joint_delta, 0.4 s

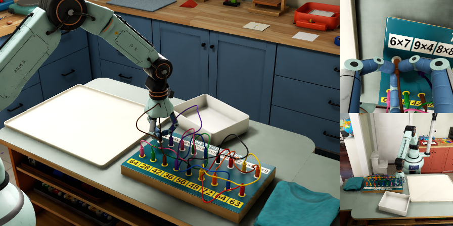R joints 24 35 93 6 43 82, 475 -216 861, 1 0 -100, -34 -94 0, 9, tips 0 -11 129, 12 5 130, -12 4 131. Torso joints 248. Base. Camera -552 -984 1669, 71 50 -49, 57 -82 -2

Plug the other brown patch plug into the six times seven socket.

R501492503500504499491t500511493i483492487m517492486 B500500500
